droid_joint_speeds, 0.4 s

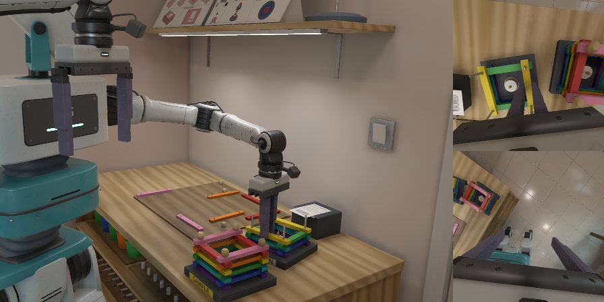R joints 137 31 -99 101 -47 98 -110, 356 -110 406, 0 0 -100, 0 -100 0, 128. L joints 70 63 -76 90 -99 86 13, 477 399 75, 0 0 -100, -21 -98 0, 17. Torso joints 385. Base. Camera 925 -667 572, -47 85 -23, 87 49 3

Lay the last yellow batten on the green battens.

[0.00, 0.00, 0.00, 0.00, 0.00, 0.00, 0.00, 0.00, 0.00, 0.00, 0.00, 0.00, 0.00, 0.00, 0.00, 0.76, 0.000, 0.000, 0.000, 0.000]
